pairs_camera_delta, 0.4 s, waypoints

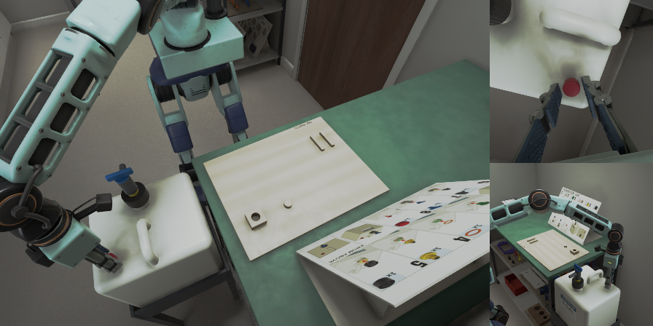R -301 207 559, 4 58 82, 81 46 -37, 36. Base. Camera 597, -3 -58 -81

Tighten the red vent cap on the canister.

position x=+0 y=+0 z=+0 grip=-36 | base forward=+0 left=+0 turn_left=+0.0
